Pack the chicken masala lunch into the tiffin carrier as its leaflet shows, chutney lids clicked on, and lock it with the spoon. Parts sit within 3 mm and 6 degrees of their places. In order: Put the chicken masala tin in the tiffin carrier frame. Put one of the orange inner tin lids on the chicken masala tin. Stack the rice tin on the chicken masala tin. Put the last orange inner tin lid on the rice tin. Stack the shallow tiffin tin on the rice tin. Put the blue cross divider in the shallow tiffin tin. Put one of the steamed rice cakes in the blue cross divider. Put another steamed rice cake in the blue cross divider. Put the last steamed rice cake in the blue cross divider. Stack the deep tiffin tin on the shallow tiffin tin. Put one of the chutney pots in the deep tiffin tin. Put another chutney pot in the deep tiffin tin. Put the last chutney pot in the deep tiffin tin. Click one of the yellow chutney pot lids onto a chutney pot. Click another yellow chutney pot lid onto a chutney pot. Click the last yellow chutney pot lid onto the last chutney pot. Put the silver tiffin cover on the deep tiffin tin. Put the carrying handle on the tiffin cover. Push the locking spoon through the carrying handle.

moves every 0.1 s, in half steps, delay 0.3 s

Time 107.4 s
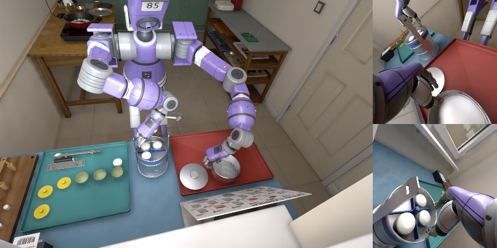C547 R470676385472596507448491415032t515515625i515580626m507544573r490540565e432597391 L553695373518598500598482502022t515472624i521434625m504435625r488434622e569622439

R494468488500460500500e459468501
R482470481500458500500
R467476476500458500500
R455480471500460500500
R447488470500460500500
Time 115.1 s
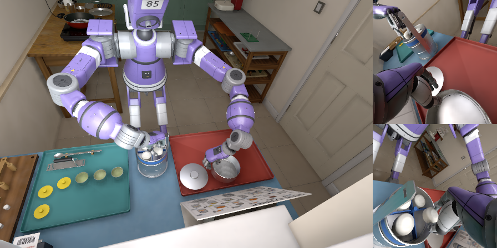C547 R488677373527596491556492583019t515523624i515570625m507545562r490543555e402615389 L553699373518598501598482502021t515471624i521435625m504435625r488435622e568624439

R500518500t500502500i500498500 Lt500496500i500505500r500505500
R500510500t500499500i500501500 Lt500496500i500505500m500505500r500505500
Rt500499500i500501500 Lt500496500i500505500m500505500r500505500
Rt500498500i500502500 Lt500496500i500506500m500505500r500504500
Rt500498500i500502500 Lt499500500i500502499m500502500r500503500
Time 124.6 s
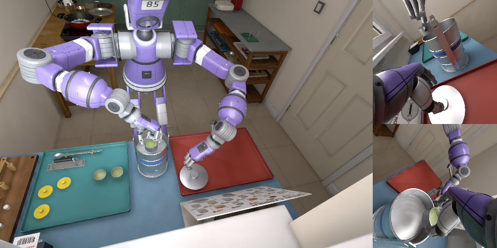C547 R480661371506595470598500519032t515515624i515578625m506545563r490542556e384596395 L530691368501600501590499544051t515486624i521420625m504420625r488419621e571622443

L498500500498500500500
L498500500
hold
Lt500503501i500496501m500498500r500501500
Lt500511501i501488502m501492501r500513496
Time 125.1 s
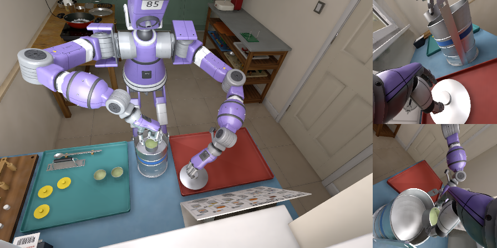C547 R480661371506595470598500520032t515515624i515578625m506545563r490542556e384597395 L532698364500600501586500551051t515486624i521420625m504420625r488419621e569626441

Lt500519500i502483501m501483501r501531480
Lt500521498i502480498m502478500r502538456
Lt500515498m502482499r502524453
Lr501508468
hold
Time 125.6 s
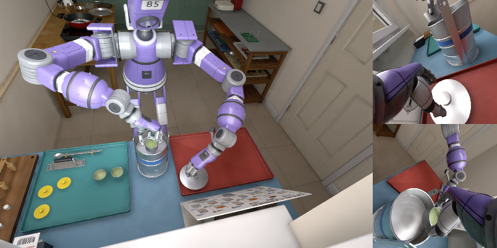C547 R480661371506595470598500520032t515515624i515578625m506545563r490542556e384597395 L531698364500600500586500552080t515501625i523404627m505407627r489444608e569626441

Lr500500496
hold
R502506502496502499500
R502512502492502500500
R502524502
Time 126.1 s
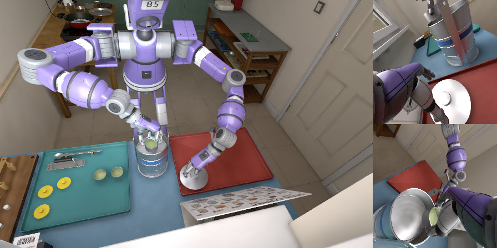C547 R480661371506595470598500520032t515515624i515578625m506545563r490542556e384597395 L531698364500600500586500551096t515512623i524395624m507393626r490460567e569626441

R502536500
R500546500
R500544500
R500538500
R500532500t500507499i500493499r500501500
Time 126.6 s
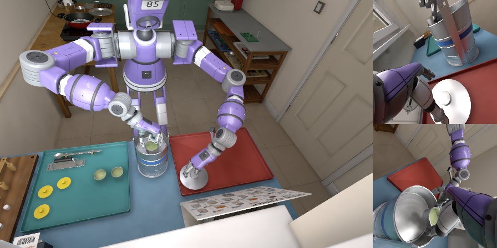C547 R480666372505594466598501519032t515515624i515578625m506545563r490542556e385598394 L531698364500600500586500551096t515512623i524395624m507393626r490460566e569626441

R500520502t500502500i500498500
Rt500499500i500501500r500499500
R500502500t500499500i500501500r500499500
Rt500498500i500502500
Rt500498500i500502500
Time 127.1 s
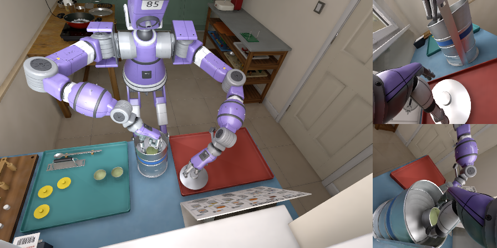C547 R480675372505594466598501519033t515514624i515579625m506545563r490543556e386604393 L531698364500600500586500551096t515512623i524395624m507393626r490460566e569626441

Rt500496500i500504500
Rt500497500m500499503r500499502
R500496500m500499507r500499505e500492500 Lt500493502i500503501m500503500
R500474500m500498507r500500507e495478503 L500502500t500488501i500508501m500509500
R500452500t500498500i500502500m500499507r500499506e495470505 Lt500485501i500511501m500512500
R497440497500502500500m500500505r500499505e490470508 L500502500t500489500i500511500m500511500
R490446491504506501500i500502500e488470509 L500504500t500490500i500510500m500511500
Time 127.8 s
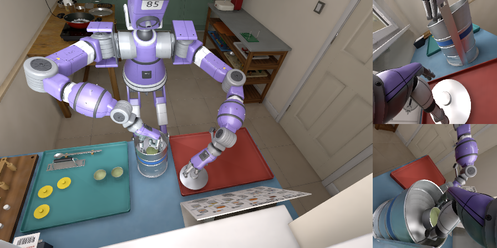C547 R480675371505594466598501519040t515509624i515584625m506544566r490541558e386603393 L531698364500600500586500551096t515511623i524395625m507394626r490460566e569626441

R471458475510514500500 L500504500t500490500i500510500m500512500
R454472459518520502500m500500501r500500501 L500504500t500494500i500510500m500511500
R438492449522526501500 Lt500496500i500503500m500505500
R430504447524530501500 L500504498i500503500m500503500
R428522457527532500500 Lt500492499i500503499m500504499r500500499
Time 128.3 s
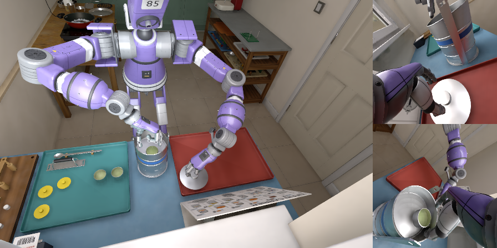C547 R478662370504595469599501514042t515508624i515586625m506543574r490540565e383596396 L532698364500600500586500551063t515491625i523413626m507412626r490460566e569626441

R428538467527534498500 L500504500t500500499i500501500m500502500r501500500
R431556478526534496500e467524517 L500504500t500494499i500504499m500504499r500500499
R435572489524532495500 Lt500503500i501500500m500499500r500500501
R435588497524532495500 L500504500
R436596504524532493500 Li500498500
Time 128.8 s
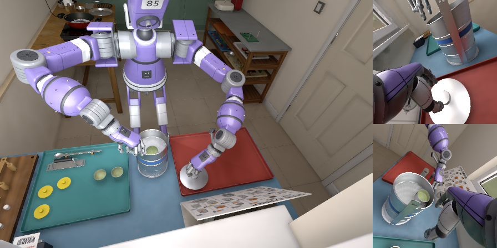C547 R462664360499599488600500491042t515507624i515586625m506543574r490540566e374601400 L532699364500600500586500551049t515484624i523420625m506420625r490460566e569627441

R437600506523530491500 L500504500
R446594504521528490500 L500504500
R462580504516520493500e491538510
R479558501509512496500e502524500
R494530501e502512498
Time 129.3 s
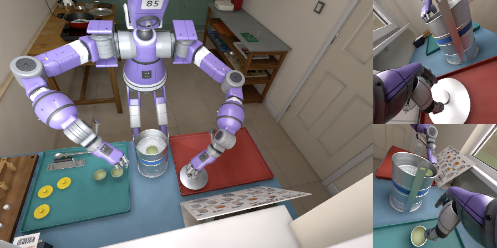C547 R446685359504599510593500463042t515507624i515586625m506543574r490540566e366612405 L532700364500600500586500551051t515486624i524420625m506420625r490460566e568627441

R498510500500502500500
R500500500
hold
R500504500
R502522500
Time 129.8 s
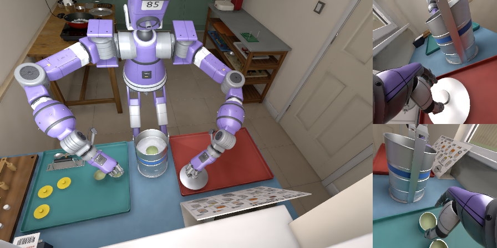C547 R439700360510598518588500452042t515507624i515586625m506543574r490540566e365618406 L532701364500600500586500551052t515486624i524419625m506420625r490460567e569628441

R502540498t500503500i500498500
R502550500t500505500i500495500
R500548500t500505500
R500530500t500504500i500495500
Rt500504500i500495500
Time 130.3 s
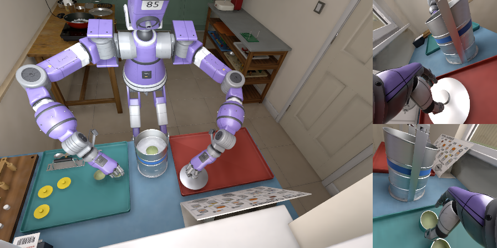C547 R439704360510598518588500452042t515508624i515586625m506543574r490540566e366621405 L532701364500600500586500551052t515486624i524419625m506420625r490460567e569628441

Ri500495500
Rt500499500i501500500
Rt501503500i501496500m500500499
Rt501508499i501492499m500500497r500500497
R500496500i500491499
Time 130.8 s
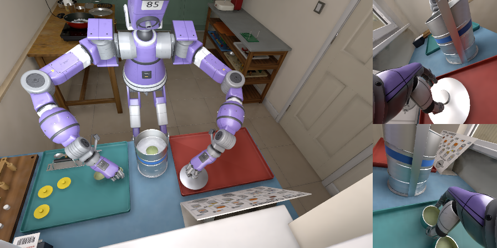C547 R439710360510598518588500452033t515513624i515579626m506543574r490540566e368625405 L532701364500600500586500551052t515486624i524419625m506420625r490460567e569628441

R502474498t500509499i500491499m500500497r500500497
R504446499500502500500t500509499i501491499m500500497r500500497
R515416495500506500500m500500497r500500497e490444498
R528398492500508500500m500500497r500500497e497432493
R542386487500510500500m500500497r500500497
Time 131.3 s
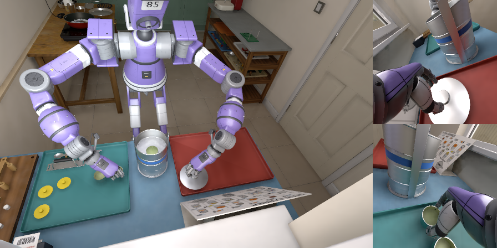C547 R439707360510598518588500452031t515514624i515578625m506543571r490540563e367624405 L532701364500600500586500551052t515486624i524419625m506420625r490460567e569628441

R548388488502512500500
R550390489500512500500m500500497r500501498
R550394489500512500500e521438488
R555400494500512500500
R561410502500512500500m500501498r500501499
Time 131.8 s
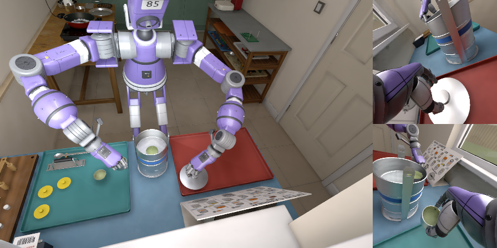C547 R448681357511598517583500444031t515514624i515578625m506543566r490540558e367608404 L532701364500600500586500552052t515486624i524419625m506420625r490460567e568628441

R568438518500512500500
R574462533500514500500e544448486
R579486557502514500500r499501499
R581496576500514498500
R574500589500514498500
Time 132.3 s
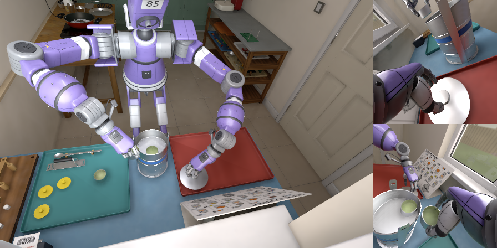C547 R462660357513598515577500437032t515514624i515578625m506544563r490542557e374594401 L532701364500600500586500551052t515486624i524419625m506420625r490460567e568628441

R560502590500514498500
R543504573500512500500
R527508551500508500500
R514512530
R507514516502502498500
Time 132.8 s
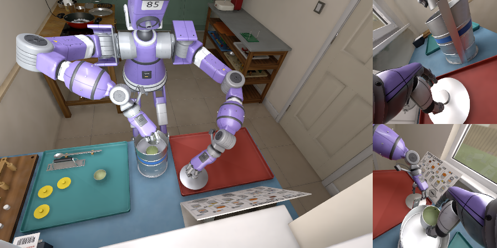C547 R482659378515598514568500427032t515514624i515578625m506544563r489543556e386586397 L532701364500600500586500551052t515486624i524419625m506420625r490460567e569628441

R503510505
R500504502
hold
hold
R500516498
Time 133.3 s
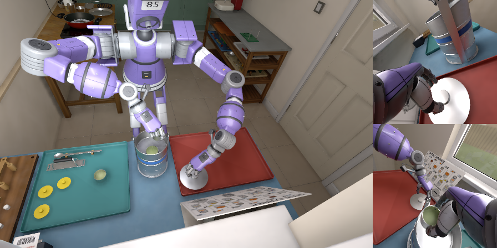C547 R484661384516598514566500425032t515514624i515578625m506544563r489543556e389588395 L532701364500600500586500551052t515486624i524419625m506420625r490460567e569628441

R499534496502502500500e506514493
R498548498
R500548498
R500546500
R500538500t500507499i500493499
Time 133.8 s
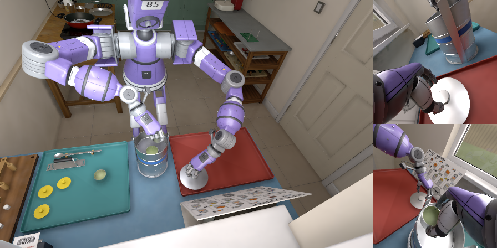C547 R484666383516598515566501425032t515514624i515578625m506544563r489543556e390590394 L532701364500600500586500552052t515486624i524419625m506420625r490460567e569628441

R500526500t500502500i500498500
R500512500t500499500i500501500
Rt500499500i500501500
Rt500498500i500502500
Rt500498500i500502500
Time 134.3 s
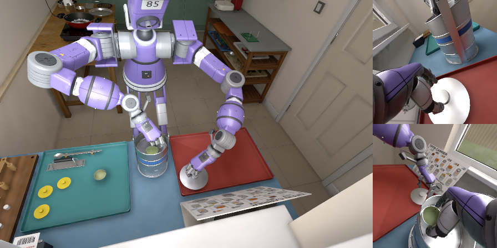C547 R484675383516598515565501424033t515514624i515578625m506544563r489543556e391597392 L532701364500600500586500551052t515486624i524419625m506420625r490460567e568628441

Rt500496500i500504500
Rt500497500m500499503r500499503
Rm500499507r501498506
R500496500i500501500m500498507r501497507
R500476500m500500506r500499506
R498454500t500498500i500503500m500501505r500500504
R494442499e495452513
